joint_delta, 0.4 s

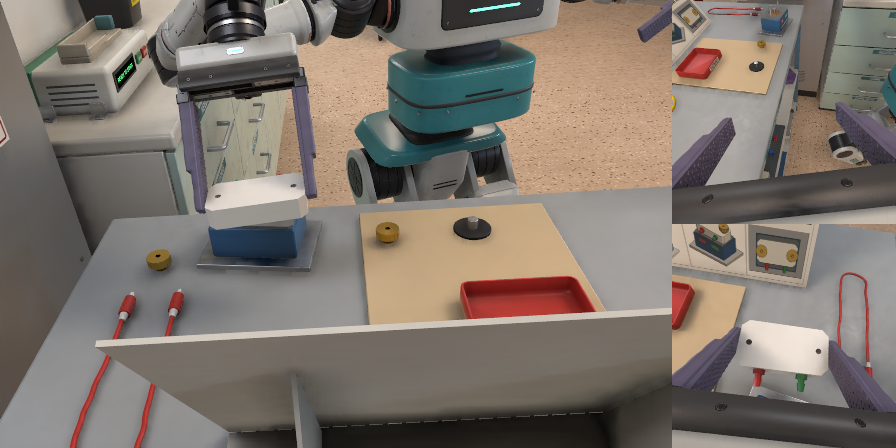R joints 47 79 -17 102 -109 85 29, 522 -515 141, 63 -11 -77, -25 -97 -6, 106. L joints 74 48 -44 94 124 -87 141, 451 110 188, -8 -82 -56, -100 4 9, 128. Torso joints 239. Camera 1065 -589 449, -80 24 -55, 32 95 -6

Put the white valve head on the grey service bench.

R401479475456478355420490 L499501500501501500499500
